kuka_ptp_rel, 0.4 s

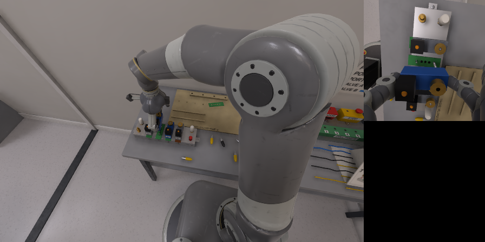R joints -37 17 16 108 -24 66 30, 377 381 152, 0 0 -100, 99 13 0, 74, tips 0 -50 176, 30 106 172, 0 47 178, -30 96 176. Torso joints 694. Camera 10 174 731, 55 14 -83, 24 -97 0

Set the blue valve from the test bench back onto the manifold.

PTP_REL {A1 -0.05, A2 1.66, A3 -0.65, A4 -0.30, A5 0.26, A6 -1.28, A7 2.81}
GRIP(59.5)
